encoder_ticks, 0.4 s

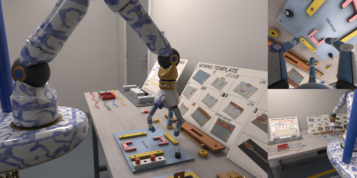R joints 31 35 23 107 -20 42 -105, 496 -108 62, 0 0 -100, -29 96 0, 80, tips 0 -48 147, 41 24 147, -42 24 147. Torso joints 535. Base. Camera 177 -697 360, 31 93 -22, 95 -32 0
2406,2447,2304,3265,1826,2523,853,80,0,-48,147,41,24,147,-42,24,147,535,0,0,2048

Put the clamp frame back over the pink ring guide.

2272,2572,2197,2997,1909,2640,1214,86,0,-51,147,44,26,147,-44,25,147,535,0,0,2048
